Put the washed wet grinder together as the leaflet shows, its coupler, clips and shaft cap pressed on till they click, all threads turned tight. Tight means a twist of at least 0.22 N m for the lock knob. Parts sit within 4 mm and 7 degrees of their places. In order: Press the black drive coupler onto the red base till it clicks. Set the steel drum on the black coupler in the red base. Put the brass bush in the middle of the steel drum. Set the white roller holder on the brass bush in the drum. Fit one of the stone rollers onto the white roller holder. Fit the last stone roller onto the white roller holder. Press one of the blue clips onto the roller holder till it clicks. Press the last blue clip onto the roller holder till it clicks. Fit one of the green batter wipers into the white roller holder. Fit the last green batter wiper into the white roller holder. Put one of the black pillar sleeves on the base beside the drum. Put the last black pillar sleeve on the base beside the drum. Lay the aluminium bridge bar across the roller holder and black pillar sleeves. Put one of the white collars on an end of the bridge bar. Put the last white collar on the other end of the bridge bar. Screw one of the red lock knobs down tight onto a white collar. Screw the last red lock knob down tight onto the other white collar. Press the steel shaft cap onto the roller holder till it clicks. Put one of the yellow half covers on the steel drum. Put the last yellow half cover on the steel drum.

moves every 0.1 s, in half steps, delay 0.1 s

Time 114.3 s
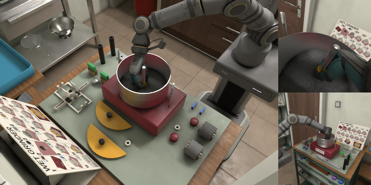C553 R504669383530592477436501423021t514516604i518550605m504550605e579601417

hold
R500504500500500498500t500507499i500496499m500499500
Rt501500500i500500499m500500501
Rt501499500i500501500m500501500
Rt501499500i500502500m500502500
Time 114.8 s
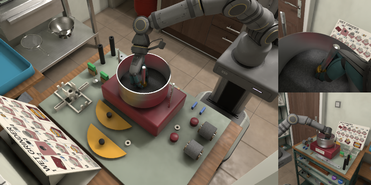C553 R504669383530592476436502423024t514514605i518551605m504549605e579601417

Rt500499500i500503500m500503500
R500502500t500498500i500503500m500504501
Rt500493499i500512500m500516501
Rt499495499m500519501
Rt499499500m500519501
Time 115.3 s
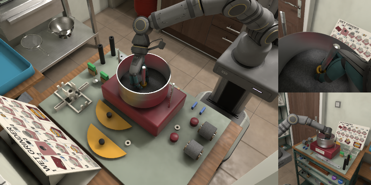C553 R504669383530592476436502423034t514510605i518558606m504556604e578601417

Rt499503500m500515501
R500498500t499505500m499510501
R500490498
R500470498m499503501
R500446498m500499501
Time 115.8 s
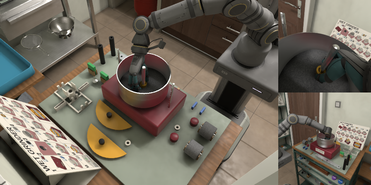C553 R504668383531592476436502423043t513513604i518564605m503573605e579601417

R500426500m500493501
R498412500m500492500
R500406500
R500400500
R500400500
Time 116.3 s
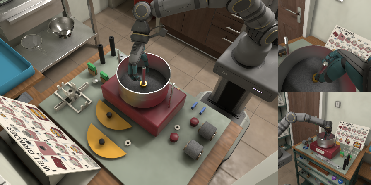C553 R504653383531592477436502423039t513514604i518564605m503566605e581598418

R500398500
R500406500
R500420500
R500444500
hold
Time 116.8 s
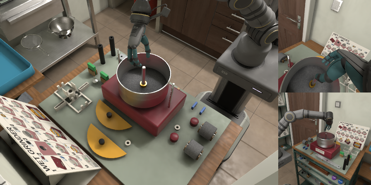C553 R504634383531592477436502423039t513514604i518564605m503565605e583596419

hold
R500496500
hold
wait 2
B500493500
B500481500
